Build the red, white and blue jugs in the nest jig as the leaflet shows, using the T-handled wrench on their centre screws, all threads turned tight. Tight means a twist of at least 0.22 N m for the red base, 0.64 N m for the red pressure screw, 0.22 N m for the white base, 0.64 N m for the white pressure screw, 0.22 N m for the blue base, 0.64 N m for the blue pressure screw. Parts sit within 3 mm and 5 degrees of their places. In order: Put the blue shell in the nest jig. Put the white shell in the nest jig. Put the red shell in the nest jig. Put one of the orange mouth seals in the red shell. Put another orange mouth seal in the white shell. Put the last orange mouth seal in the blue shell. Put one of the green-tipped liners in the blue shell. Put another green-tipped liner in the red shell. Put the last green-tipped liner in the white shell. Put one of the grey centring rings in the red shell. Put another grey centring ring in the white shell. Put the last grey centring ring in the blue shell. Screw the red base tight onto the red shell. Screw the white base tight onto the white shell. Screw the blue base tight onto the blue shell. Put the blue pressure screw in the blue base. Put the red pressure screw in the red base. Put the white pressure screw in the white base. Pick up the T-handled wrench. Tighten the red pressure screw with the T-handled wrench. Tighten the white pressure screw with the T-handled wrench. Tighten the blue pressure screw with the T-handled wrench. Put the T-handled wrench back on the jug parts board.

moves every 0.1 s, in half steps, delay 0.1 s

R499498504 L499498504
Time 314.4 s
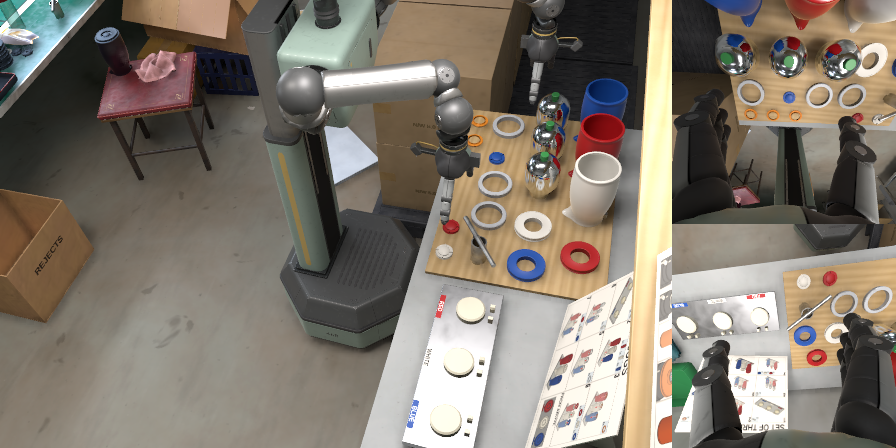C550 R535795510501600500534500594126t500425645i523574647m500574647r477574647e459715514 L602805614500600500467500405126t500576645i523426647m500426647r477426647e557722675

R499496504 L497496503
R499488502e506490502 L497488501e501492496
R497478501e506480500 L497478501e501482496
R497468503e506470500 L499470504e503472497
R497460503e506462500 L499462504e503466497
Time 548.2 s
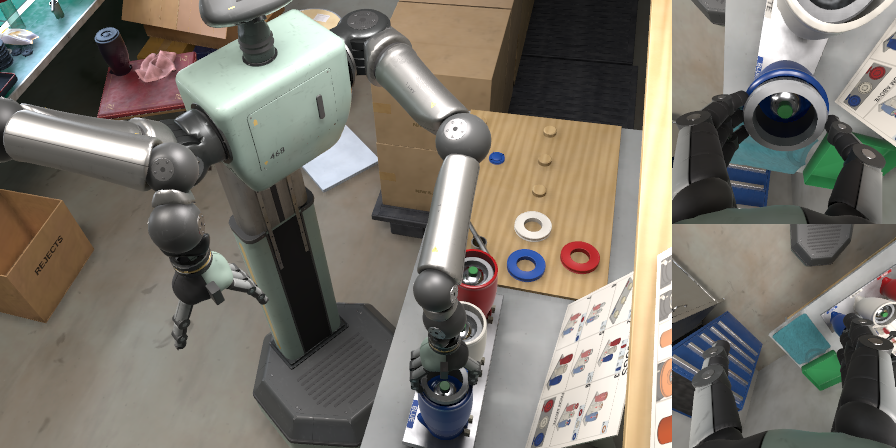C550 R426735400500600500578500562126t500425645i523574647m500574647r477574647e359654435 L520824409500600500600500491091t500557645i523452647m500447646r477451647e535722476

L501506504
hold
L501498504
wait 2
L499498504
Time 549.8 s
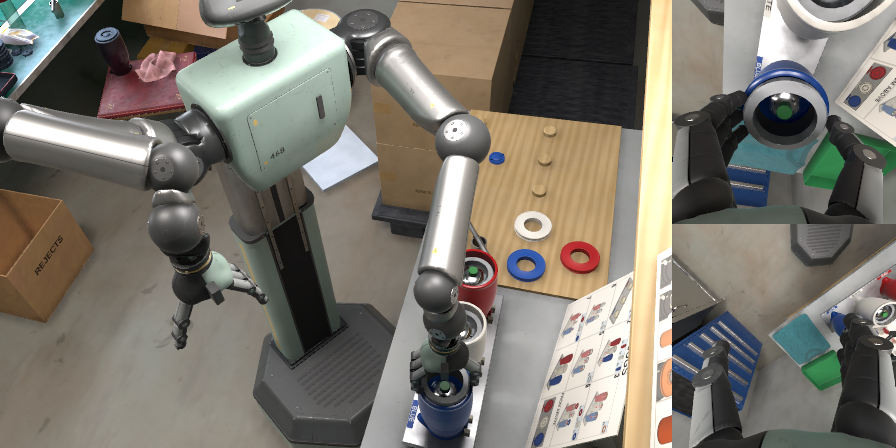C550 R426735400500600500578500562126t500425645i523574647m500574647r477574647e359654435 L520824409500600500600500491098t500560645i523449647m500444647r477448647e535722476

Lt500503500m500495500
L499498504m500498500
Lt500499500
Lt500499500
L501496504i500498500r500498500
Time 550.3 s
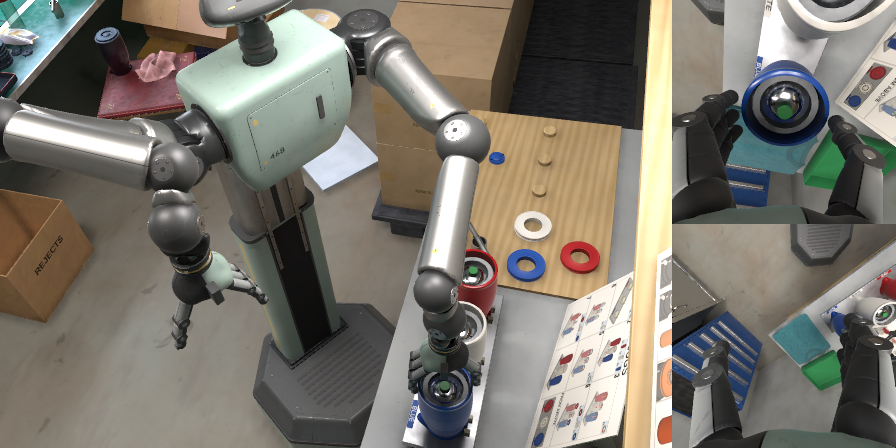C550 R426735400500600500578500562126t500425645i523574647m500574647r477574647e359654435 L520824409500600500600500491105t500562645i523441647m500440647r477441647e535722476

L501488504t500504500i500495500m500496500r500495500
L504478508t500504500
L518476523500498500500m500497500
L535480543500496500500r500499499
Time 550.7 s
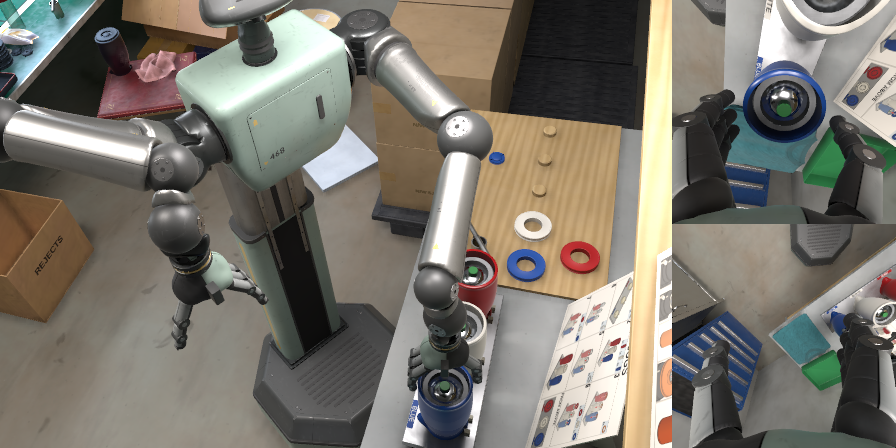C550 R426735399500600500578500562126t500425645i523574647m500574647r477574647e360654435 L522820411500600500600500491112t500566645i523437647m500436647r477436647e538719478

L557484566500490500500
L573484586500486500500
L583484596500482500500
L582486598500478500500e578484586
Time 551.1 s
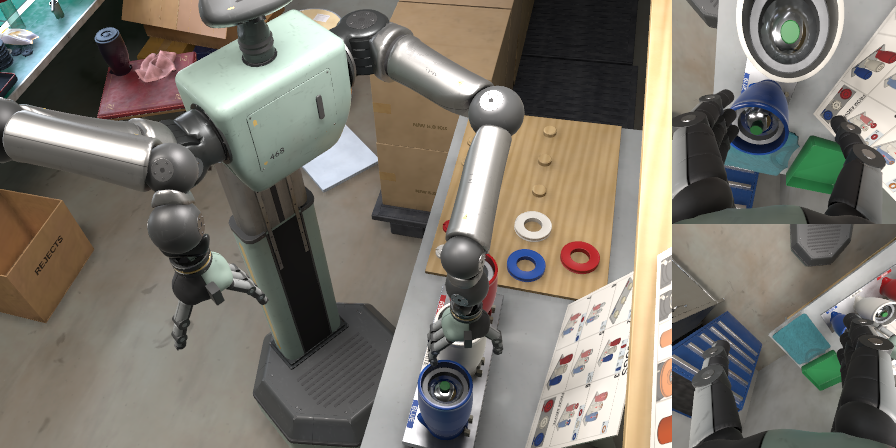C550 R427735400500600500578500562126t500425645i523574647m500574647r477574647e359654435 L537817427500600500600500501112t500566645i523436647m500436647r477436646e556716493

L582488598502476501500
L580490597502474501500
L582492599500472500500
L579494601500472500500
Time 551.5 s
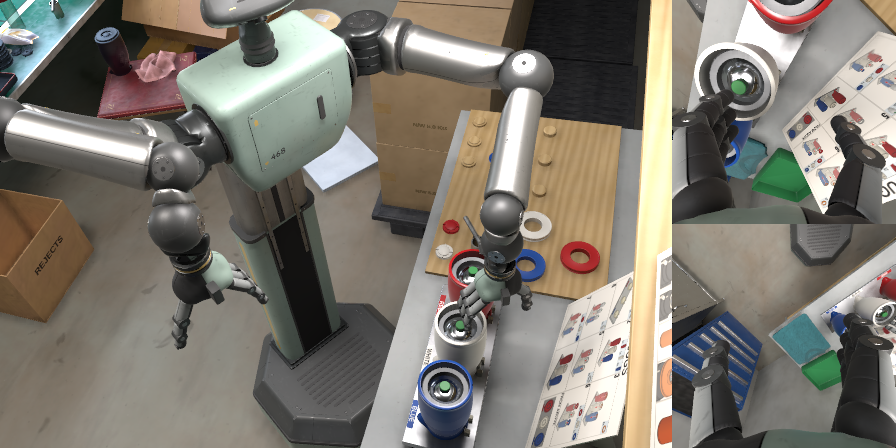C550 R426735400500600500578500562126t500425645i523574647m500574647r477574647e359654435 L555815448500600500598500521112t500566645i523436647m500436647r477436646e571714514

L579496601502470501500e540494599
L580500603502468501500e532494598
L575508601500470500500e523502598
L572516603500470500500e516508595
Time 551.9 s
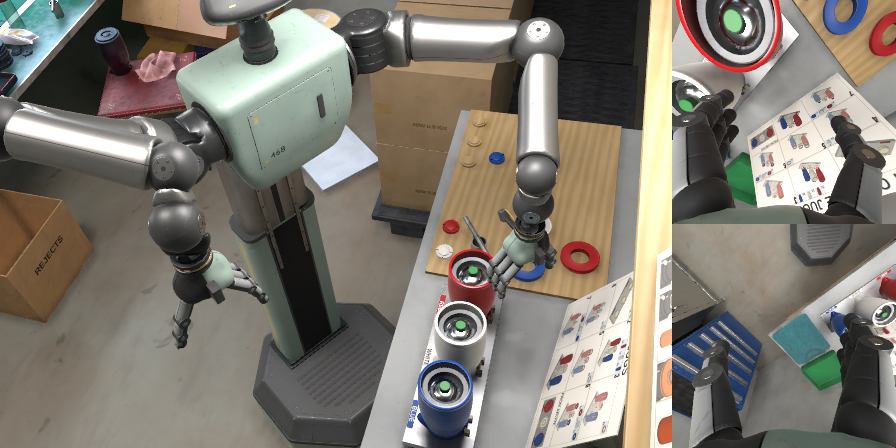C550 R427735400500600500578500562126t500425645i523574647m500574647r477574647e359654435 L572816470500600500591500542112t500566645i523436647m500436647r477436646e578714537

L570526602500470500500
L567536599500470500500
L561554593500474500500
L561566586500476500500
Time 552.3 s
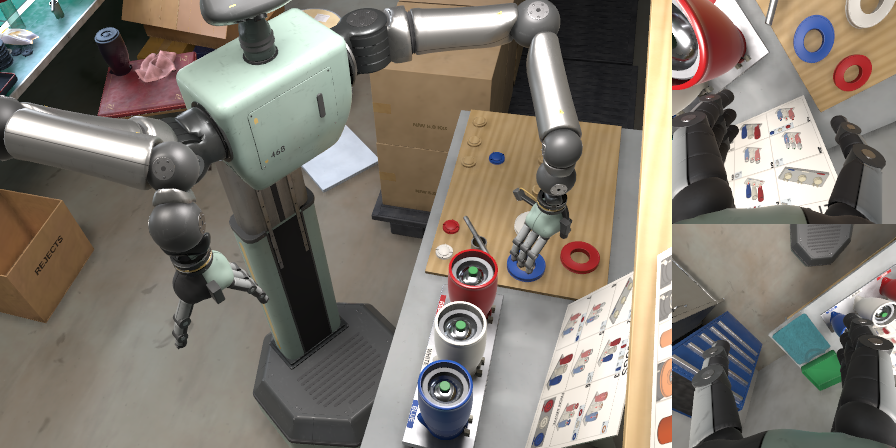C550 R427735400500600500578500562126t500425645i523574647m500574647r477574647e359654435 L587824491500600500579500561112t500566645i523436647m500436647r477436646e579718556

L564576577500478500500
L566580569500482500500
L569580562501484498500e497530501
L572580559501484498500e497532489
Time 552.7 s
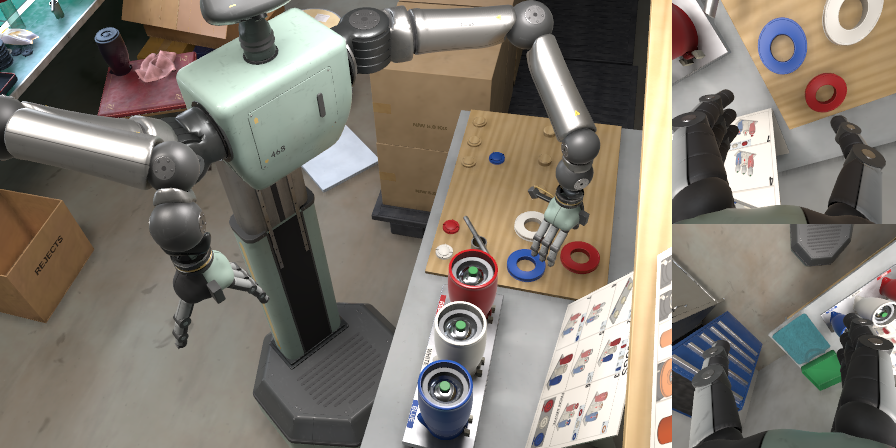C550 R427735400500600500578500562126t500425645i523574647m500574647r477574647e360654435 L602842506499600500569500572112t500566645i523436647m500436647r477436646e579725561

L567576553501486498500e495538482
L559566546499490497500e497540478
L548556534498494499500
L536542526498496499500
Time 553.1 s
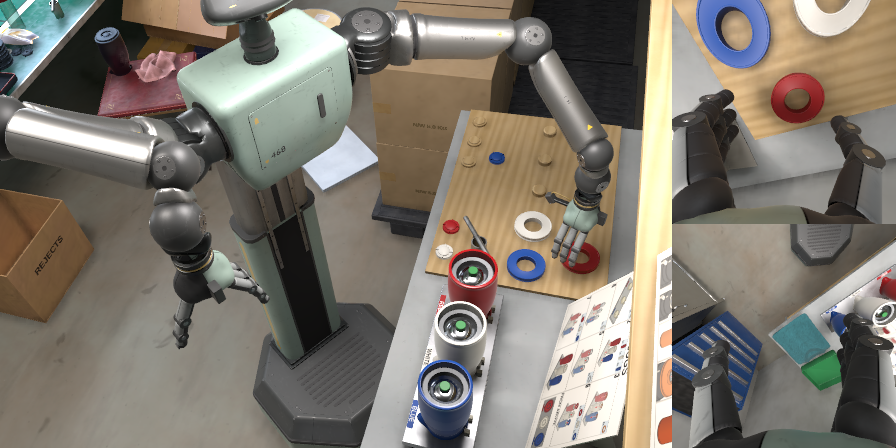C550 R427735400500600500578500562126t500425645i523574647m500574647r477574647e360654435 L616857516499600500563500577112t500566645i523436647m500436647r477436646e578733556

L520528515
L510518509501498498500
L503508503
hold
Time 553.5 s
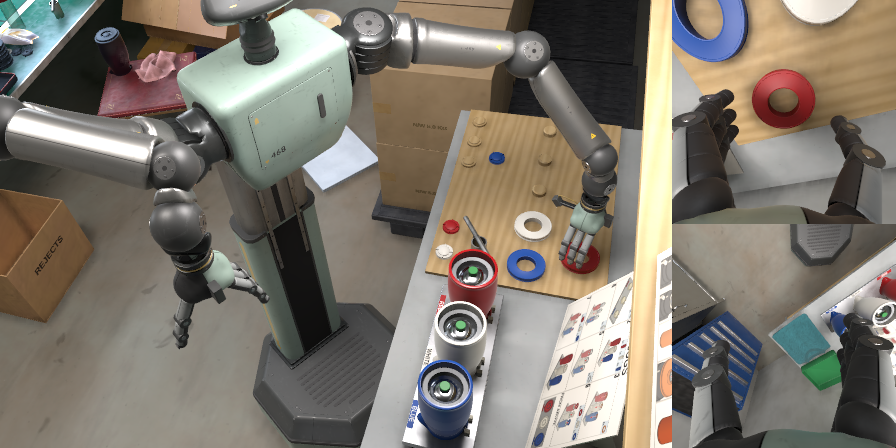C550 R427735400500600500578500562126t500425645i523574647m500574647r477574647e360654435 L619862518500600500562500578112t500566645i523436647m500436647r477436646e577737554

hold
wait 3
L496498499
hold
hold
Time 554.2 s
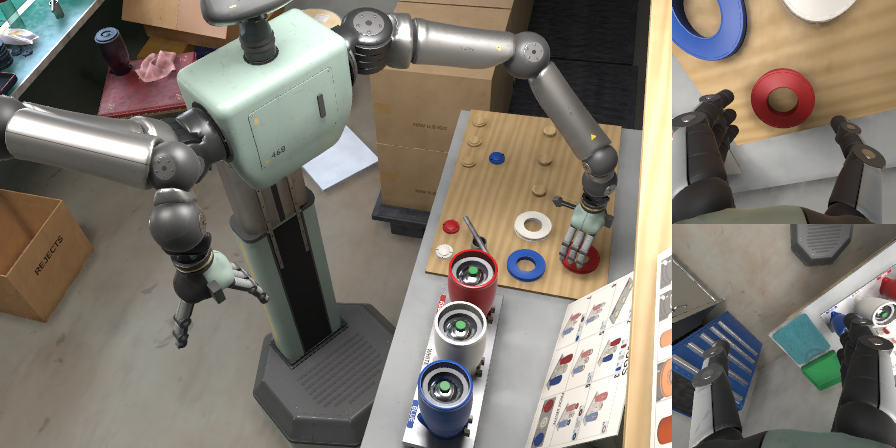C550 R427735400500600500578500562126t500425645i523574647m500574647r477574647e360654435 L619862518500600500562500578112t500566645i523436647m500436647r477436646e577737554

hold
L496506501
L496518501
L496530499
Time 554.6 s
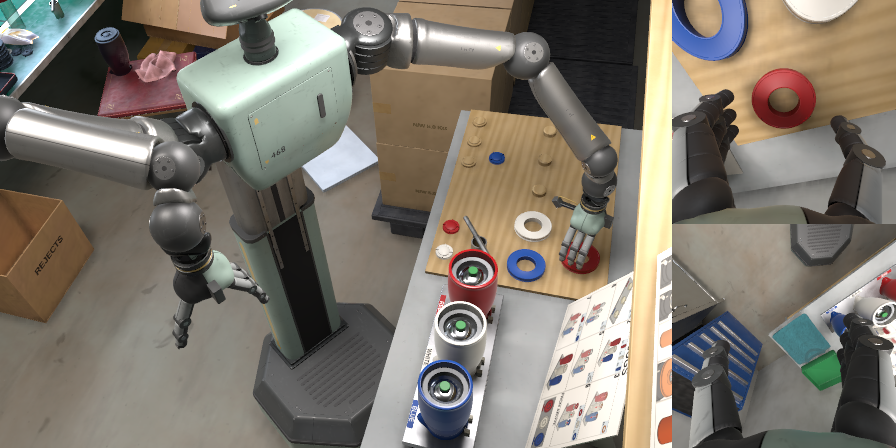C550 R427735400500600500578500562126t500425645i523574647m500574647r477574647e360654435 L619863518500600500562500578112t500566645i523436647m500436647r477436646e577739553

L496538499
L496536501
L496528499
L498518499
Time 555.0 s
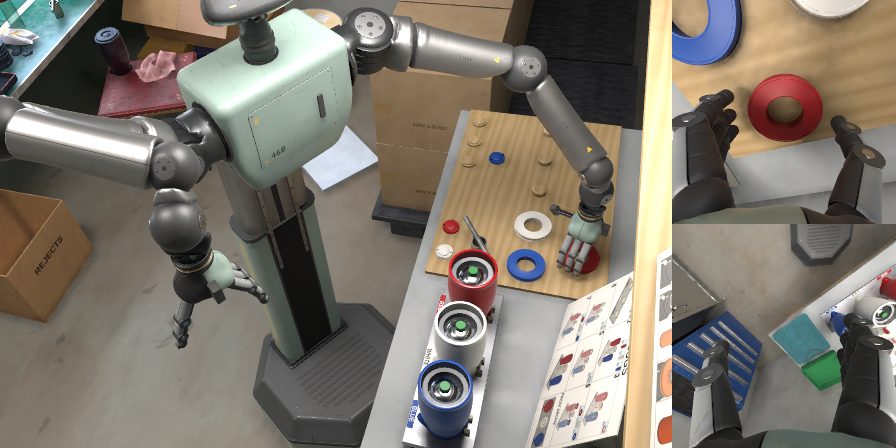C550 R427735400500600500578500562126t500425645i523574647m500574647r477574647e360654435 L619871518500600500562500578112t500566645i523436647m500436647r477436646e575745548

L497510501
L499502502
hold
hold
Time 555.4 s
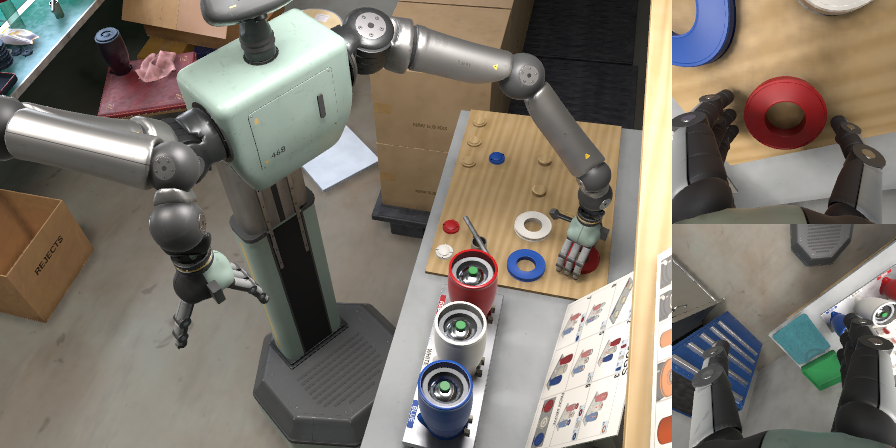C550 R427735400500600500578500562126t500425645i523574647m500574647r477574647e360654435 L619873518500600500562500578112t500566645i523436647m500436647r477436646e574746548

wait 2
L497500501t500496500i500502499m500503500r500504500
L499500502t500492500i500505499m500507500r500508500
Lt500489500i500508500m500509500r500510500
Lt500490500i500510500m500511500r500511500
Li500511500m500511500r500511500
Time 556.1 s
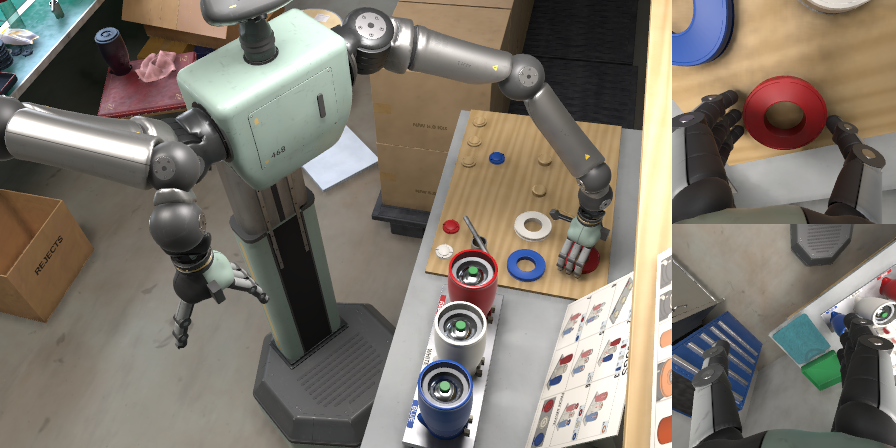C550 R427735400500600500578500562126t500425645i523574647m500574647r477574647e360654435 L619874518500600500562500578095t500557645i523444647m500444647r477446646e574747547

L497498501t500504500i500512500m500499500r500506500
Lt500506500i500505500r500501500
Lt500505500i500501500r500499500
Lt500488501i500502500m500506500r500505500
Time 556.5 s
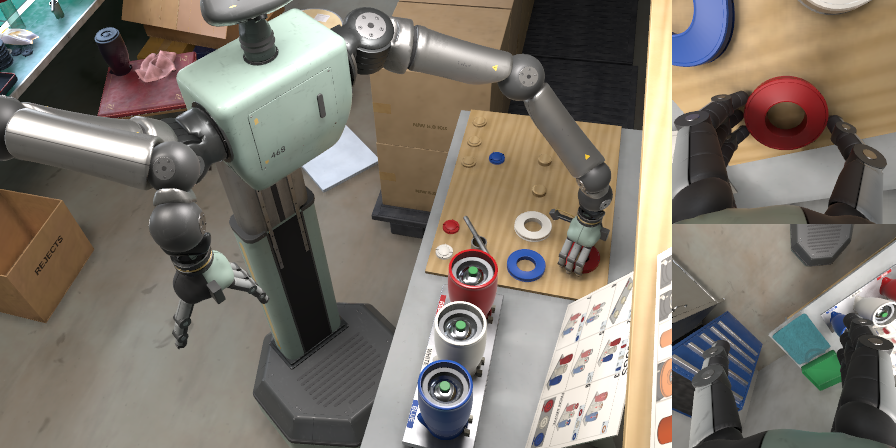C550 R427735400500600500578500562126t500425645i523574647m500574647r477574647e360654435 L619874518500600500562500578101t500562645i523452647m500444647r477450646e574747547

Lt500477500i500509500m500513500r500511500
L497498501t500469499i500514499m500517500r500516500
Lt500473499i500515499r500516500
Lt500473498i500517499m500517500r500518499
hold
Li500516499r500517499
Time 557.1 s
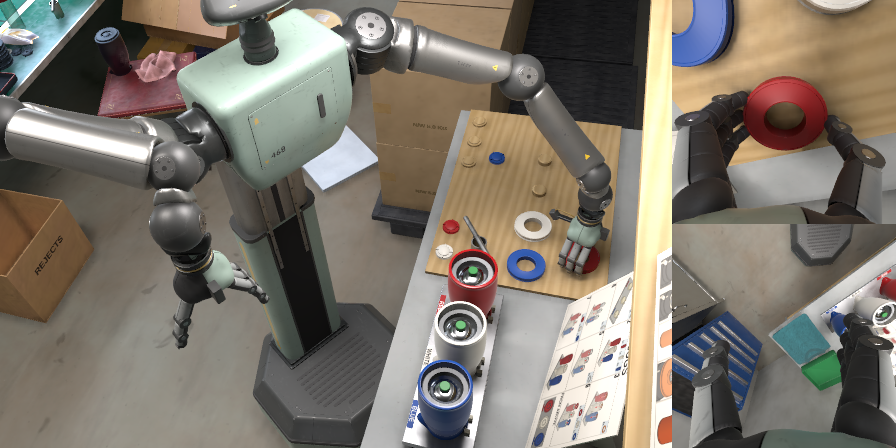C550 R427735400500600500578500562126t500425645i523574647m500574647r477574647e360654435 L619874518500600500562500578092t500557645i523454646m500447647r477452646e574747547

Lt500472499m500516500
hold
hold
L497484501
L494468498
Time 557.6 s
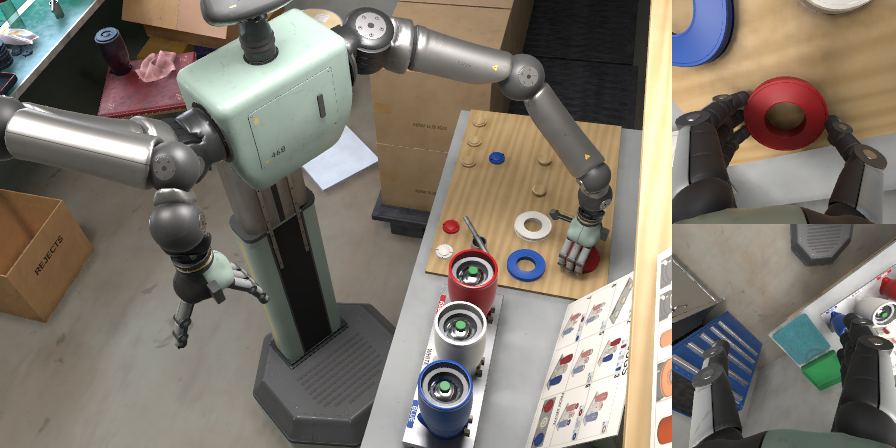C550 R427735400500600500578500562126t500425645i523574647m500574647r477574647e360654435 L619873518500600500562500578092t500557645i523454647m500448647r477452646e574746548

L478444489500496500500
L460426481500490500500e516440541
L443412474500484500500e512436548
L431406467500480500500e509444543
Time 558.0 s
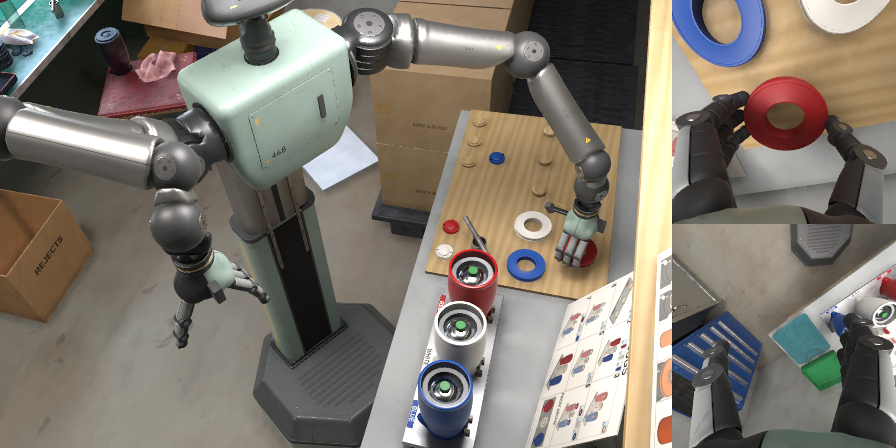C550 R427735400500600500578500562126t500425645i523574647m500574647r477574647e360654435 L611858514500600500557500582092t500557645i523454647m500448647r477453646e578734558

L426406462500478500500
L426408462499474502500
L424408461501470503500
L424410463501468503500
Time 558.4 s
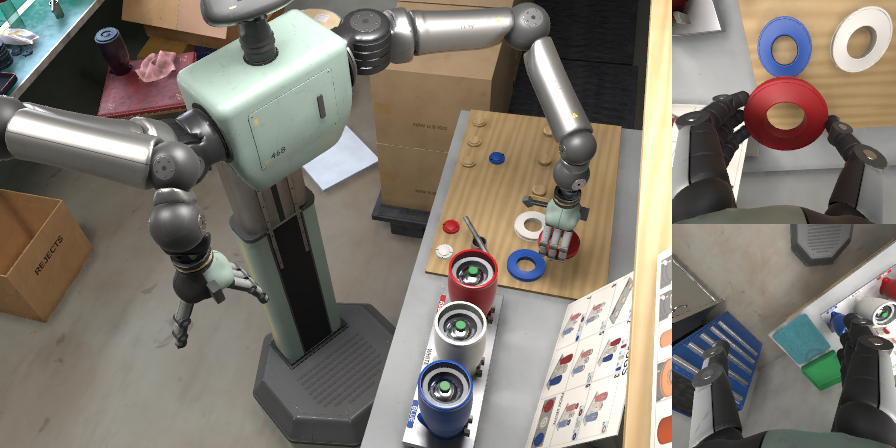C550 R427735400500600500578500562126t500425645i523574647m500574647r477574647e360654435 L595838506500600500540500592092t500557645i523454647m500448647r477453646e578725565

L422414462499464502500
L416418461500462500500
L408430458502460501500e506480468
L403444454501460503500e507484452
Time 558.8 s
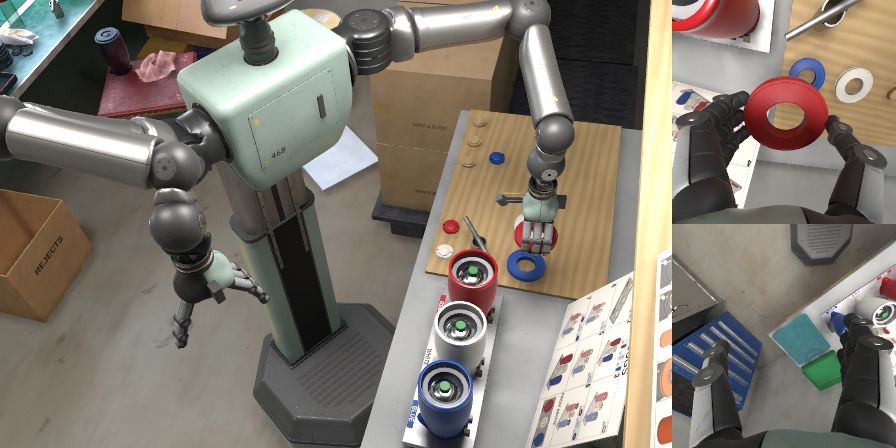C550 R427735400500600500578500562126t500425645i523574647m500574647r477574647e360654435 L578821497501600500513500599092t500557645i523454647m500448647r477453646e579721565

L397460448501458503500e507488437
L396480450501460503500e506486422
L405496455500468500500e503488419
L416506461500476500500
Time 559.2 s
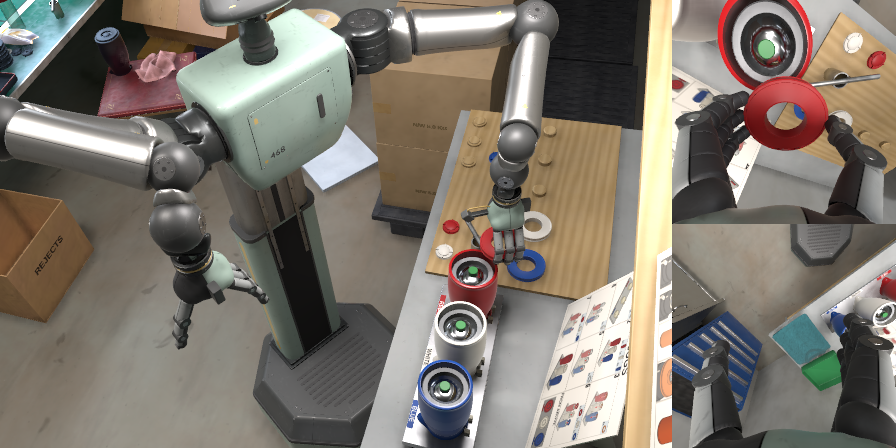C550 R427735400500600500578500562126t500425645i523574647m500574647r477574647e360654435 L556816486501600500485500599092t500557645i523454647m500448647r477453646e579718550

L432514470499482502500
L448516477499488502500
L469516486
L485512495499498502500
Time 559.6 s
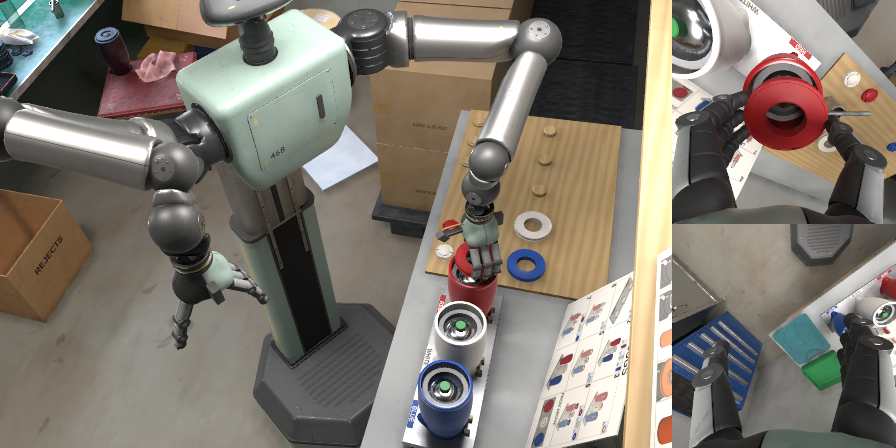C550 R427735400500600500578500562126t500425645i523574647m500574647r477574647e360654435 L544820481500600500476500597092t500557645i523454647m500448647r477453646e578721539

L496506501
hold
L499500502
hold
hold
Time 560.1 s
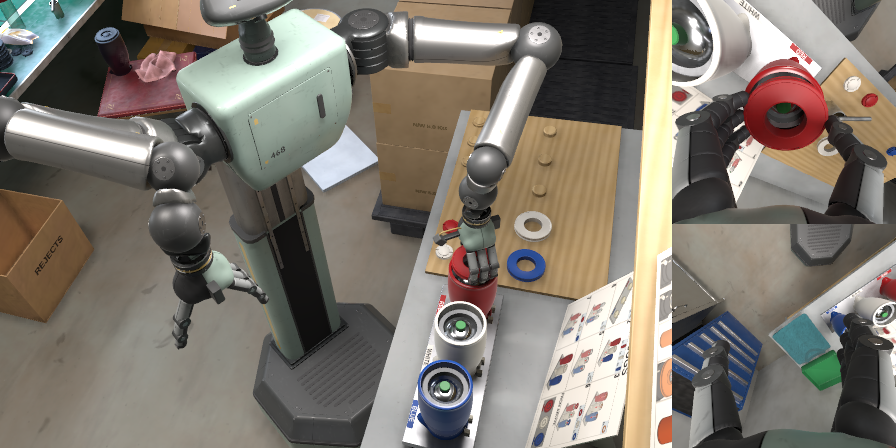C550 R427735400500600500578500562126t500425645i523574647m500574647r477574647e360654435 L544821480499600500475500597092t500557645i523454647m500448647r477453646e578721538

hold
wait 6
L500504500
L499510497
L498510499
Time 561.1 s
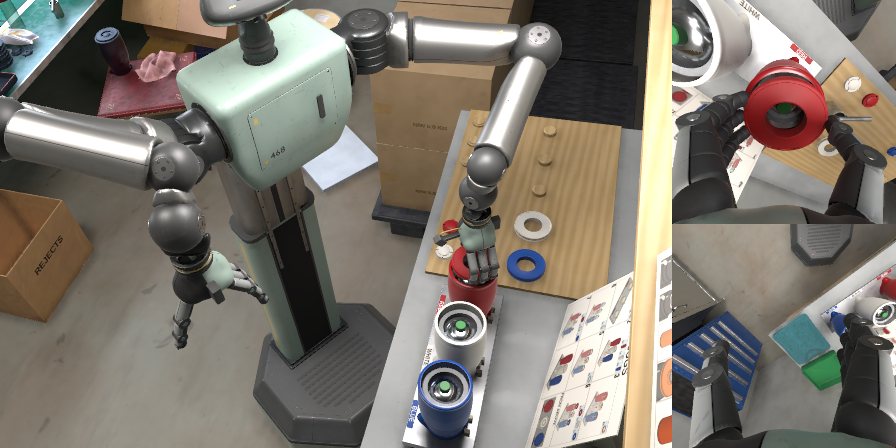C550 R427735400500600500578500562126t500425645i523574647m500574647r477574647e360654435 L544822480499600500475500597092t500557645i523454647m500448647r477453646e578722538

L497506501
hold
hold
L499498502
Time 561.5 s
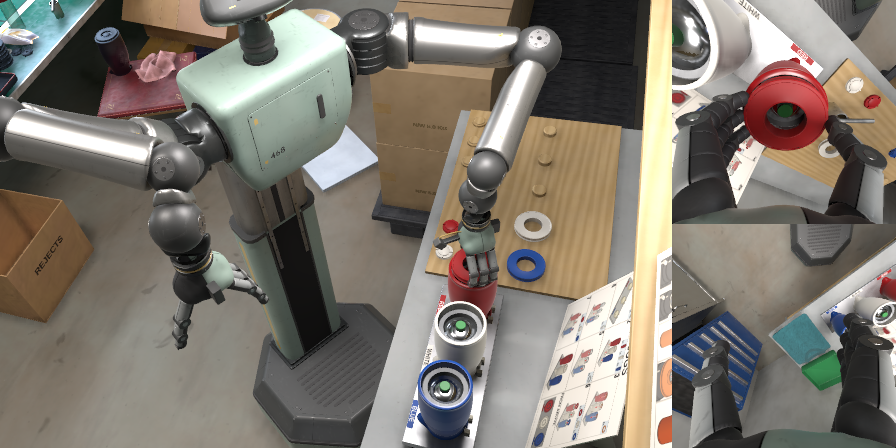C550 R427735400500600500578500562126t500425645i523574647m500574647r477574647e360654435 L544823480499600500475500597092t500557645i523454647m500448647r477453646e578723538

hold
Lt500478500i500511499m500511500r500512499
Lt500493501i500504500m500504500r500504500
L501500503t500501500i500499500m500499500r500499500
L499500502
Li500499500m500499500r500499500
Lt500501500i500499500m500499500r500499500
Lt500502500i500497500m500497500r500497500
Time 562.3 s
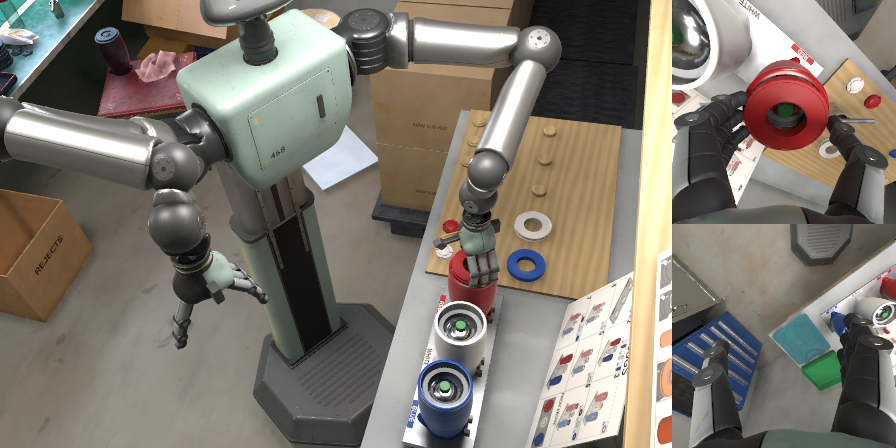C550 R427735400500600500578500562126t500425645i523574647m500574647r477574647e360654435 L544823480499600500475500597096t500560644i523452646m500446646r477451646e578723538

Lt500505500i500491500m500493500r500491500
Lt500504500i500489500r500491500
Lt500501500i500492500m500496500
Lt500498500m500501500r500498500
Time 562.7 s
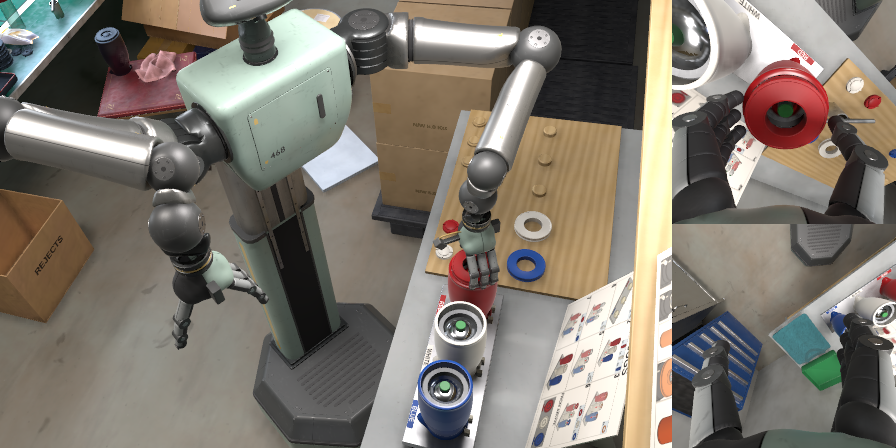C550 R427735400500600500578500562126t500425645i523574647m500574647r477574647e360654435 L544823480499600500475500597106t500564645i523443647m500440647r477443647e578723538

Lt500497500
hold
Lt500496500i500502500r500502500
L499500504t500493500i500505500m500505500r500506500
L496502505t500490500i500508500m500508500r500509500
Lt500501501i500510500m500511500r500511500
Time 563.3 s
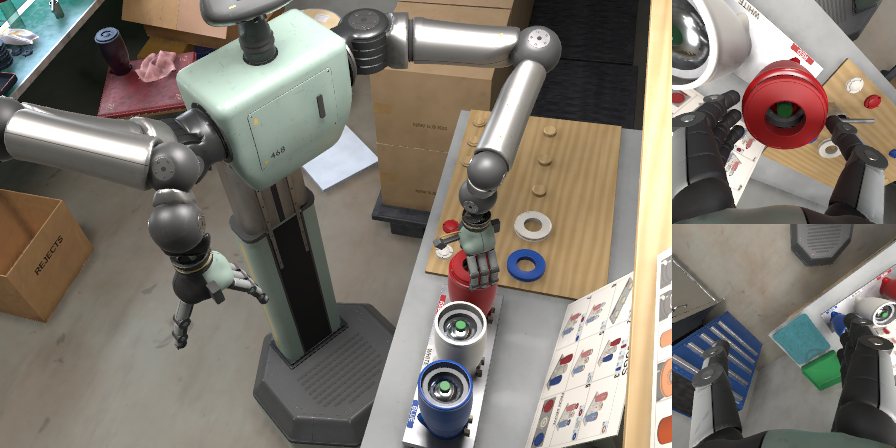C550 R427735400500600500578500562126t500425645i523574647m500574647r477574647e360654435 L544823480499600500475500597095t500557644i523446647m500444646r477447646e578723538

Li500510500m500500501r500506500
Li500505500m500499500r500500501
Lt500498500i500499500m500501500r500501500
Lt500488501i500504500m500507500r500506500
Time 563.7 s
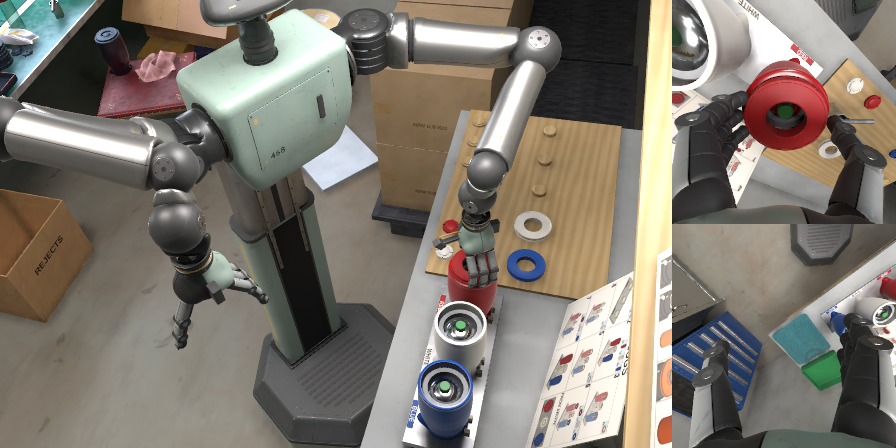C550 R427735400500600500578500562126t500425645i523574647m500574647r477574647e360654435 L544823480499600500475500597097t500560645i523452647m500445647r477450647e578723538

Lt500478501i500509500m500512501r500512500
Lt500472499i500514499m500515500r500515499
Lm500515500
L499498502501502498500t500472498i500515499m500517499r500517499
L499498502501516498500
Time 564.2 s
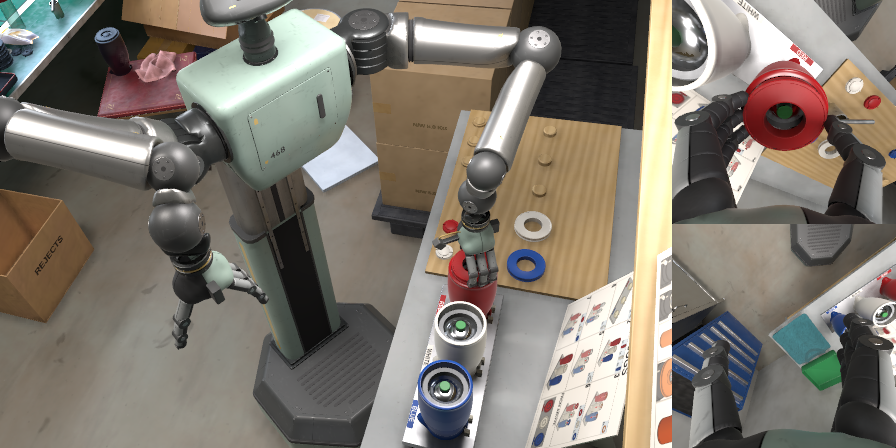C550 R427735400500600500578500562126t500425645i523574647m500574647r477574647e360654435 L544824480500600500476500597092t500557645i523453646m500447647r477452646e578723537

L499498502498536499500m500517500
L499498502498564499500e501490498
L499498502500588500500
L499498502500600500500
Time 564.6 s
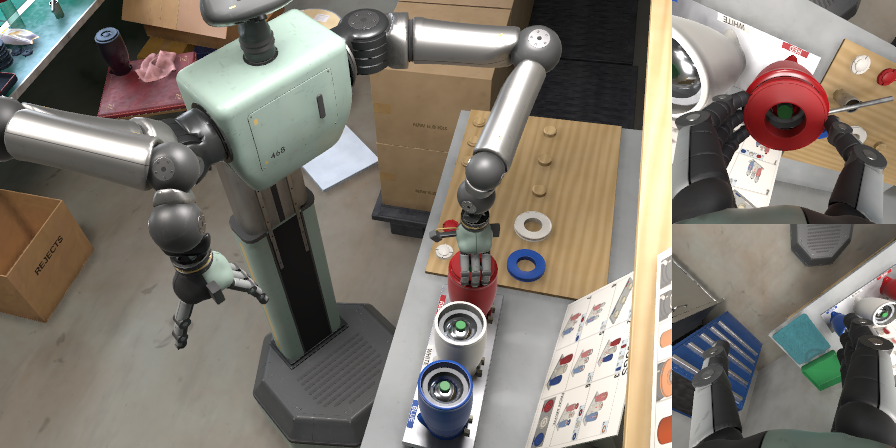C550 R427735400500600500578500562126t500425645i523574647m500574647r477574647e360654435 L544824480500600501520499598092t500557645i523454646m500448646r477452647e578722537

L499498502498602499500e501486498
L497498503498602499500
L497498501500602500500
L499498504500604500500e497486495
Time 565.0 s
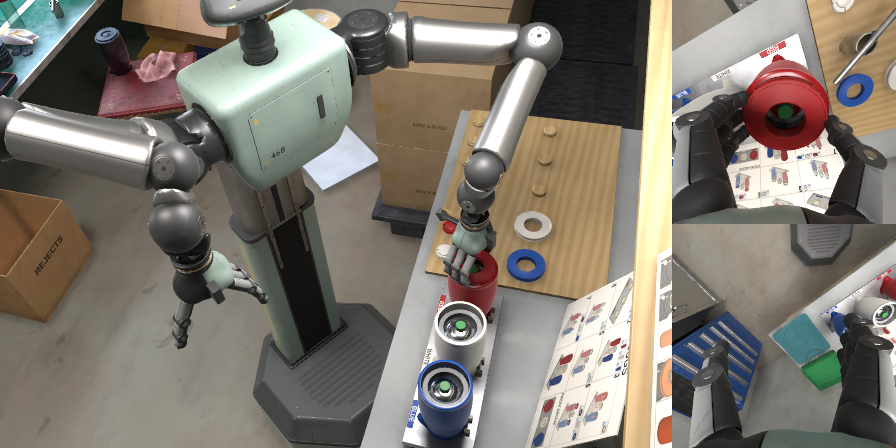C550 R427735400500600500578500562126t500425645i523574647m500574647r477574647e360654435 L543824481500600501583499556092t500557645i523454646m500448646r477452647e578719536

L499498502497602501500
L499498502497602501500
L499498504500602500500e499484491
L499498504500602500500
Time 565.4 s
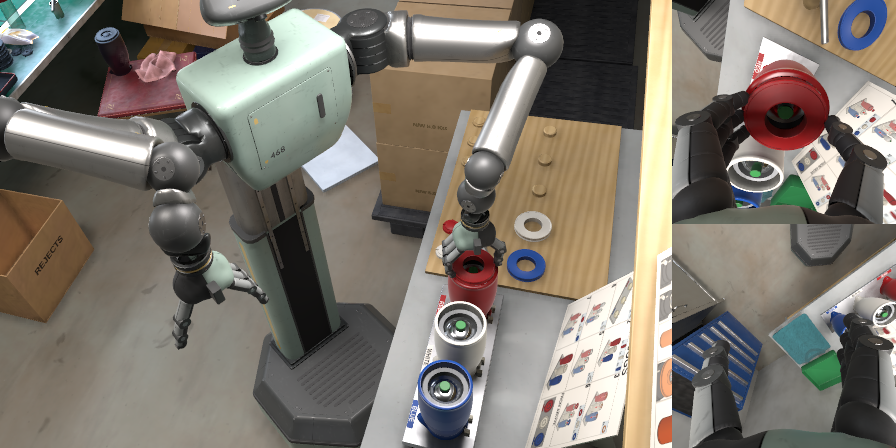C550 R427735400500600500578500562126t500425645i523574647m500574647r477574647e360654435 L544824481500600500599500483092t500557645i523454646m500448646r477452647e578716535

L499498502499602502500
L499498502499604502500
L499498502498602499500e498484493
L499500502498602499500
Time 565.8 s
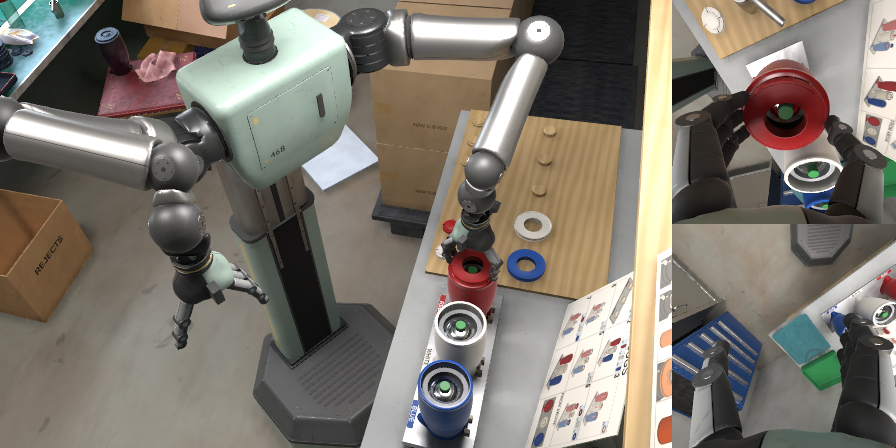C550 R427735400500600500578500562126t500425645i523574647m500574647r477574647e359654435 L544824481500600500559500419092t500557645i523454646m500448646r477452647e577713534

L499498502500602500500
L500498500500602500500
L502498501499602502500e501506504
L500498500497604501500
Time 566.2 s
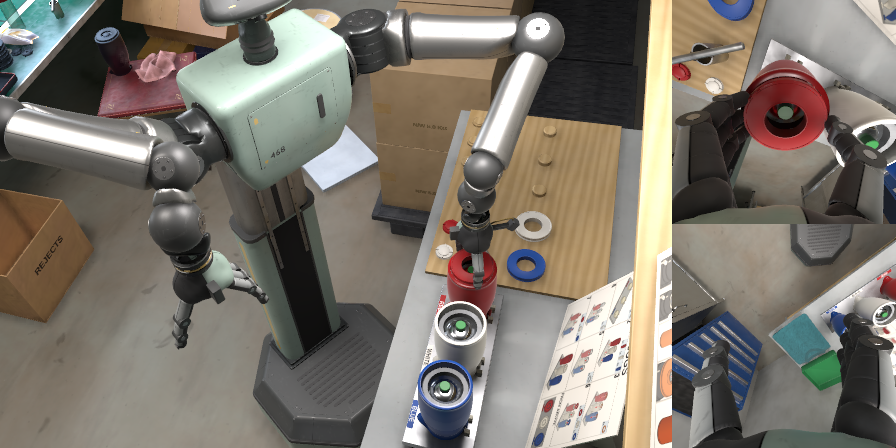C550 R427735400500600500578500562126t500425645i523574647m500574647r477574647e360654435 L544824481500600501486501401092t500557645i523454646m500448646r477452647e577712533

L499498502497602501500
L497498501498602499500e500504500
L498498499498602499500
L498498499499596502500
